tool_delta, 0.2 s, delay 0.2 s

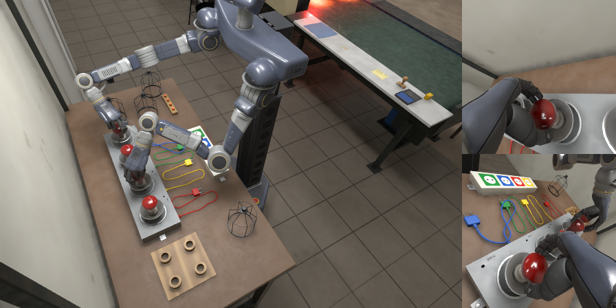R -460 973 913, 0 100 0, 82 0 -58, 60, tips 15 9 125, 24 84 125, 6 84 126, -10 40 66, -21 39 59. L -320 974 658, 0 100 0, 43 0 90, 59, tips 15 -10 124, 24 -84 126, 6 -83 126, -10 -40 66, -21 -38 59. Base. Camera 1117, 5 78 62, 100 -6 0

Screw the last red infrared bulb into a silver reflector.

R500500502501500507494t500502500i499498500m500497499r500500500l500500499 L500500502500500506494t500499500i500507500m501503500r500500500l500500500 B500500500
